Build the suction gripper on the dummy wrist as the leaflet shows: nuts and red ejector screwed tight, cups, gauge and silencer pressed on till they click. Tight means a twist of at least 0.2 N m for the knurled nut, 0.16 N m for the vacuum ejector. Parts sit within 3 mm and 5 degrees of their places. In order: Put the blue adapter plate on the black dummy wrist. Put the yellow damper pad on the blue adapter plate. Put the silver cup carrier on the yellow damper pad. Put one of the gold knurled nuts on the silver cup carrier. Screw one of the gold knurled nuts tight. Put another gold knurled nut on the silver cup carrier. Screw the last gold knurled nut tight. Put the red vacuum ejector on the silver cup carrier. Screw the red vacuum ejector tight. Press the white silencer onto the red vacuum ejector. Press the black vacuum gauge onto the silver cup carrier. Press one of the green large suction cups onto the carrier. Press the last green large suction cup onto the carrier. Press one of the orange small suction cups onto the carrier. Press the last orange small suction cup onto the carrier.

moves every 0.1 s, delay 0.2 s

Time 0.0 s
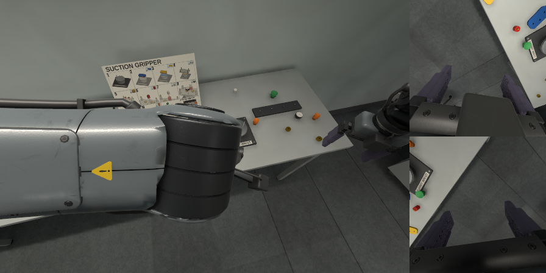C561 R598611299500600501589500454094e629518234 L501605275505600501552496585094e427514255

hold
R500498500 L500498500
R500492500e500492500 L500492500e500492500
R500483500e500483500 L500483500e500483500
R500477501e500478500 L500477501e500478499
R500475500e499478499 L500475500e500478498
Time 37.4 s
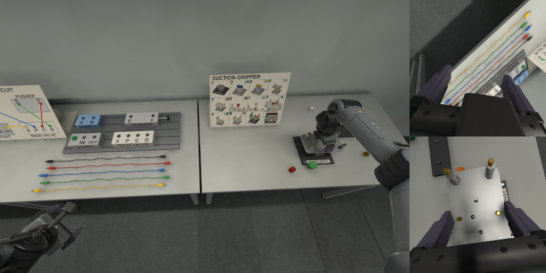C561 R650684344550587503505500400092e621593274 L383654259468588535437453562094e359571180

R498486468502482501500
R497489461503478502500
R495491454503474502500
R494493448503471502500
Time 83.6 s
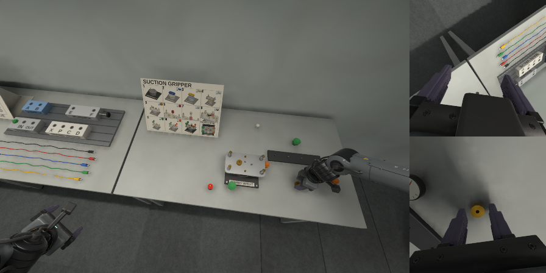C561 R613709297500600500453500412040e638583255 L383654259468588535437453562094e359571180

hold
hold
R500499500500500500460
hold
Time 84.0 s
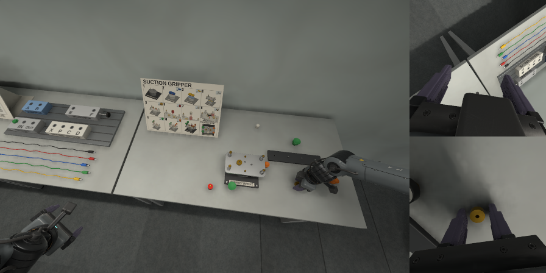C561 R613712297500600500453500412040e637584256 L383654259468588535437453562094e359571180

hold
hold
hold
hold
hold
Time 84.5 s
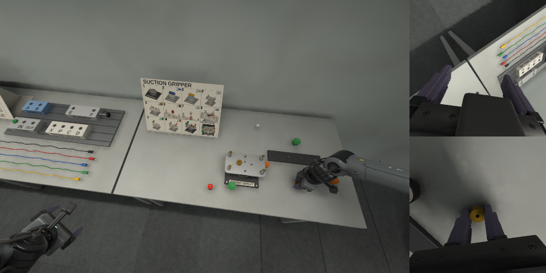C561 R613712297500600500453500412025e637584256 L383654259468588535437453562094e359571180

hold
R500490500
R498478501500497500500
R490471504500482500500
R480469506500466500500
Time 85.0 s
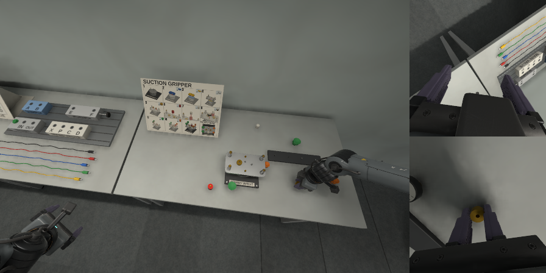C561 R613709297500600500453500412025e638583256 L383654259468588535437453562094e359571180

R472471508500456500500e498490507
R470474509500451500500e495494511
R469475510500448500500e494497512
R470477509499448499500e492498515
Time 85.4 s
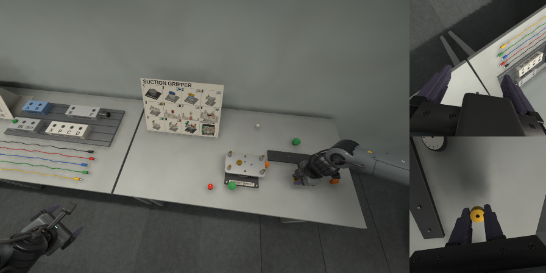C561 R602694301499600501515501401025e639578256 L383654259468588535437453562094e359571180

R470478510500449499500e490498517
R469479510500449500500e489496518
R469480509500448500500
R469480509500448500500
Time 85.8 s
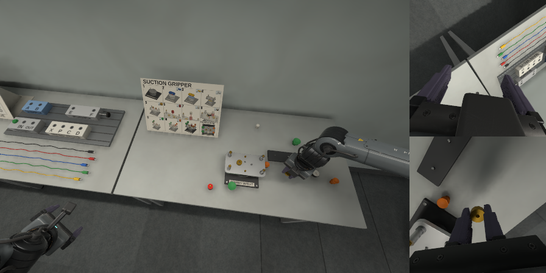C561 R590685305500600500575500433025e636577261 L383654259468588535437453562094e359571180

R469481510499449500500
R469483510499449500500
R469485510500448500500e482493522
R470487509500448500500e482491521
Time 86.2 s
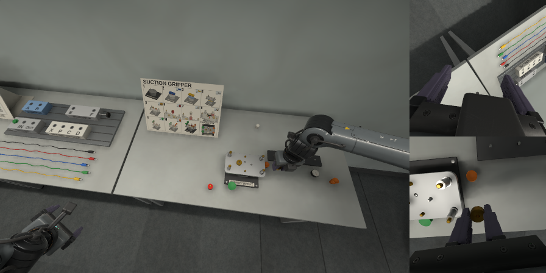C561 R575676310500600500599500516025e629576271 L383655259468588535437453562094e359571181

R470491509500449500500e478494522
R470497509500449500500e476496522
R470510509500450500500
R473521508500454500500
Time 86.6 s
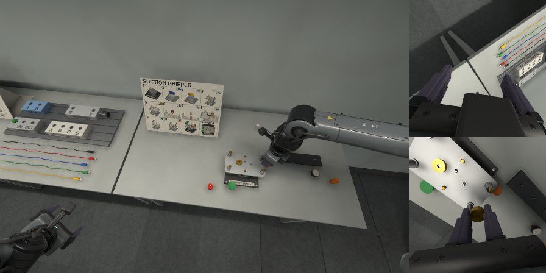C561 R562672314501600500558500581025e619572281 L383654259468588535437453562094e359571181

R482525505500470501500
R493522502500487501500
R499515500500496500500
R500507501
